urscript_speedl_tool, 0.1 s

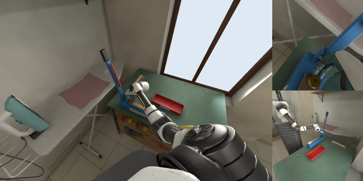R -55 696 545, 0 100 -1, -88 0 47, 30, tips 15 23 125, 24 68 126, 6 68 125, -10 43 56, -22 42 51. Base. Head -33 46. Camera 792, 0 72 69, 100 0 0

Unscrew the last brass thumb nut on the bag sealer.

speedl(in_tool([0.007, -0.005, 0.005, -0.03, 0.02, 1.87]), a=5)
rq_move(173)
set_thumb([0.000, 0.000, 0.000])
set_index([0.000, 0.000, 0.000])
set_middle([0.000, 0.000, 0.000])
set_ring([0.000, -0.010, 0.040])
set_little([0.000, 0.000, 0.000])
set_base([0.000, 0.000, 0.00])
set_head([0.00, 0.00])
